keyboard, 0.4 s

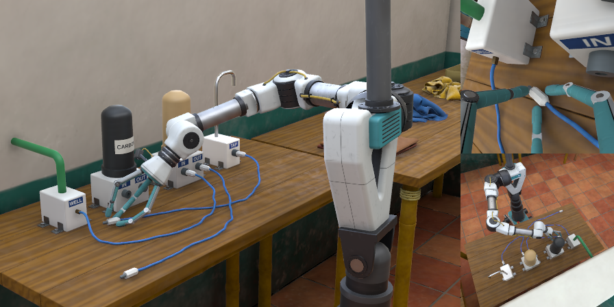R -306 741 1701, -65 69 -30, 63 72 30, 28, tips 0 -21 199, 18 10 199, -18 10 199. Camera 758, 0 31 95, 100 0 0

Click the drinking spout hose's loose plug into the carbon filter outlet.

> f6 x10 thumb 0 6 0 index -6 -2 0 middle 6 -4 -1
